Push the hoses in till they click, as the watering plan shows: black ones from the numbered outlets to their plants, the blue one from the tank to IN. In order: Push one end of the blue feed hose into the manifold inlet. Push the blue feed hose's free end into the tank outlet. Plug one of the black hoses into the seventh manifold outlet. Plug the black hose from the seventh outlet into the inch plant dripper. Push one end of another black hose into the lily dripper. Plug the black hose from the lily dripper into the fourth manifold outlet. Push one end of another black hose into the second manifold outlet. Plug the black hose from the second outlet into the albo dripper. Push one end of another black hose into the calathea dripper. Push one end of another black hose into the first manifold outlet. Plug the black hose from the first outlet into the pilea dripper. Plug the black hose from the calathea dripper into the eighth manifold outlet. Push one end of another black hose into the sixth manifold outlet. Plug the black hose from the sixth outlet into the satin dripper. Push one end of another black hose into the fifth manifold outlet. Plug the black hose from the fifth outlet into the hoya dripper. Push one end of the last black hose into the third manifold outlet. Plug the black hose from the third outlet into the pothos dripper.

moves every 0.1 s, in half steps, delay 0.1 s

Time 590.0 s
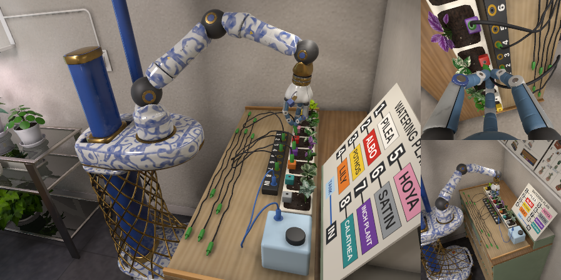C530 R565627489490599511453486587002t500490646i507503648m491503649e503543522

hold
hold
hold
hold
R495506497
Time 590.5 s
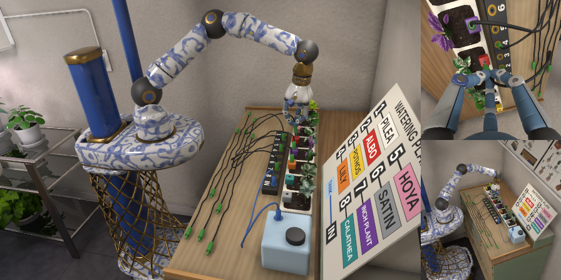C530 R565627489490599511453486587002t500490646i507503648m491503649e503543522

R493512495
R496512498
R500508503
R501508504
R503508503
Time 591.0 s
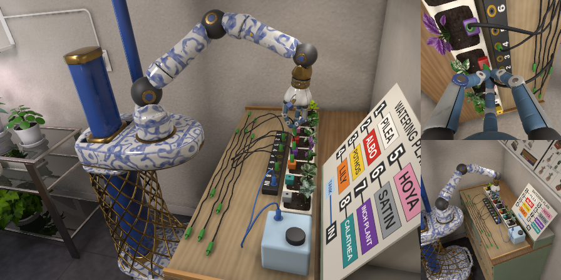C530 R564629489490599511453486587002t500490646i507503648m491503649e503543522

R501508502
R500508500
hold
R502506499
hold
